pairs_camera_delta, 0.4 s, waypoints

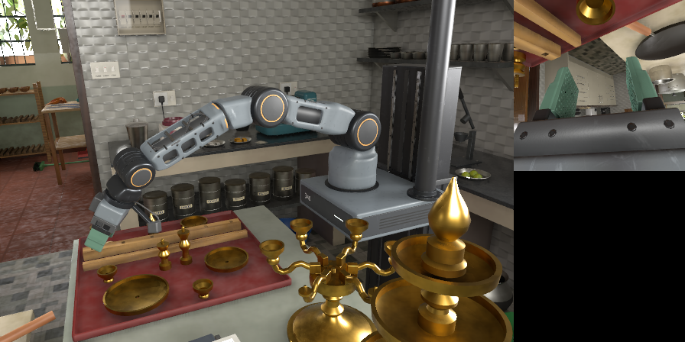R -356 150 910, -49 82 28, -1 31 -95, 57. Base. Camera 528, -3 -95 -31

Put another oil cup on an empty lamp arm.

position x=+1 y=+82 z=+21 rotation rx=-0.3 ry=-0.8 rz=+0.3
